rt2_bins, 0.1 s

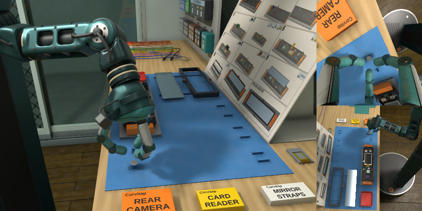R 341 2 39, 0 0 -100, -87 50 0, 24, tips 0 -20 137, 17 10 137, -18 10 137. Base. Camera 594 -423 370, -37 83 -41, 92 40 -2

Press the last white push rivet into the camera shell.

0 128 128 123 128 128 128 214 128 128 128 128 128 128 128 128 128 128 128 128
